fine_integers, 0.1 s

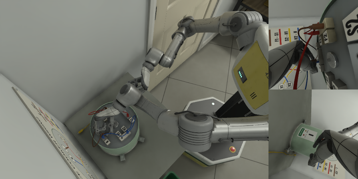R 630 -171 879, 92 12 -38, -13 99 0, 13, tips 16 30 122, 18 72 124, 7 47 80, -11 43 71. L 797 54 930, 25 80 -55, -97 25 -7, 0, tips 18 -39 122, 19 -63 124, 7 -47 74, -11 -44 67. Base. Camera 682 291 1820, -7 -44 -90, -98 21 -2
63042,-17077,87870,-1307,19577,900,1347,1629,2986,12201,1763,7178,12366,696,4728,7968,-1087,4309,7145,79714,5393,92953,-14048,17387,6708,0,1775,-3884,12209,1864,-6264,12443,664,-4667,7441,-1078,-4410,6653,0,0,0

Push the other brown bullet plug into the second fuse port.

63039,-17031,87883,-1309,19580,895,1317,1671,2945,12197,1764,7165,12344,694,4733,7983,-1089,4309,7154,79785,5684,92833,-14056,17374,6726,46,1796,-4096,12177,1906,-5878,12315,662,-4673,7604,-1079,-4429,6782,-8,0,-2
